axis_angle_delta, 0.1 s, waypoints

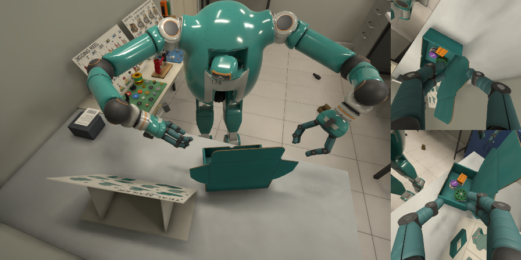R 465 -190 1031, -8 75 -66, 91 33 26, 42, tips 0 -32 145, 12 27 147, -12 27 147. L 510 213 1002, 12 -50 -86, 90 42 -12, 38, tips 0 28 145, 12 -27 147, -12 -27 147. Base. Camera 894 -148 1580, -64 -1 -77, 4 100 -4

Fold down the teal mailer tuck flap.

right position: 3.0 -0.3 1.9; rotation: 0.81 0.40 -0.43 22.8; gripper: 3.8; thumb: 0.0 0.4 0.0; index: 0.0 0.0 0.0; middle: 0.0 0.0 0.0
left position: 4.3 -1.2 -0.2; rotation: -0.13 -0.26 -0.96 21.1; gripper: 3.7; thumb: 0.0 0.0 0.0; index: 0.0 0.0 0.0; middle: 0.0 0.0 0.0
base: -0.1 0.1 0.0
